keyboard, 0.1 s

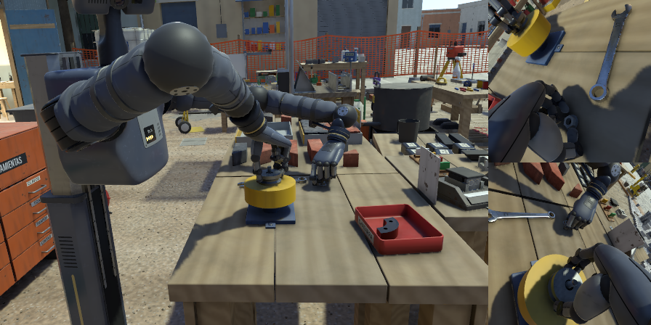R 48 306 911, 0 100 0, 75 0 66, 49, tips 15 14 125, 24 78 126, 5 79 126, -10 43 56, -22 42 51. L 217 415 1107, 0 100 0, 67 -1 75, 15, tips 17 -26 106, 17 -68 107, 6 -44 74, -10 -41 66, -21 -38 59. Base. Camera 415, -1 29 96, 100 5 0

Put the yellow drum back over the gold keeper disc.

R> r1 x15
